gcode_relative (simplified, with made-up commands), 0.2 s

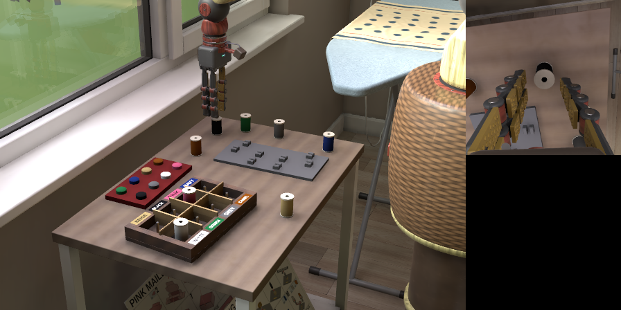R 712 -102 824, -1 1 -100, -10 -99 -1, 44. Camera -84 1468 1541, 39 -81 -44, -90 -43 -1

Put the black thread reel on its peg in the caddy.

G91 G1 X0.1 Y-0.3 Z-3.2
